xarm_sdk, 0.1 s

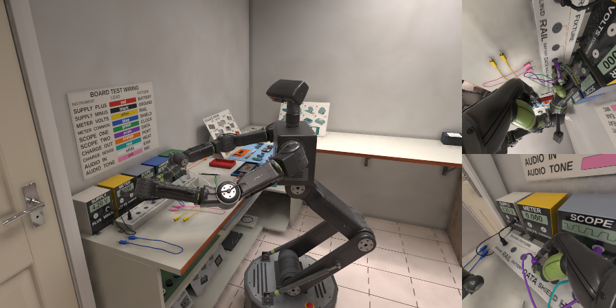R 662 175 60, -2 72 -69, 100 0 -3, 0, tips 15 36 124, 17 57 125, 7 45 63, -10 43 56, -22 42 51. L 592 215 163, 7 -98 20, 23 21 95, 12, tips 15 -28 124, 15 -65 125, 6 -44 74, -10 -40 66, -22 -39 60. Base. Camera 203 1344 665, 8 -94 -32, -100 -7 -2
right.set_servo_cartesian([661.7, 174.6, 60.4, -177.7, -46.2, 88.1])
right.set_gripper_position(0)
right.move_thumb(15.2, 36.1, 123.8)
right.move_index(16.7, 56.5, 125.4)
right.move_middle(6.7, 44.7, 63.1)
right.move_ring(-9.8, 43.3, 56.1)
right.move_little(-22.1, 42.1, 50.9)
left.set_servo_cartesian([591.6, 215.0, 163.2, 78.2, 13.6, 1.3])
left.set_gripper_position(106)
left.move_thumb(15.3, -27.6, 124.3)
left.move_index(15.3, -65.4, 125.3)
left.move_middle(6.3, -43.7, 74.4)
left.move_ring(-10.0, -40.2, 65.7)
left.move_little(-21.6, -39.1, 59.7)
base.move(0.0, 0.0, 0.0)

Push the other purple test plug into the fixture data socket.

right.set_servo_cartesian([661.5, 172.9, 55.3, -177.4, -45.9, 87.9])
right.set_gripper_position(4)
right.move_thumb(20.2, 70.6, 106.3)
right.move_index(23.4, 22.0, 105.9)
right.move_middle(6.6, 44.6, 63.5)
right.move_ring(-9.9, 43.5, 56.0)
right.move_little(-21.6, 41.5, 51.2)
left.set_servo_cartesian([592.0, 215.1, 163.0, 78.2, 13.6, 1.3])
left.move_thumb(15.5, -27.6, 124.3)
left.move_index(15.1, -65.8, 125.3)
left.move_middle(6.2, -43.7, 74.0)
left.move_ring(-10.0, -40.8, 65.2)
left.move_little(-21.4, -39.1, 59.8)
base.move(0.1, -0.1, 0.0)
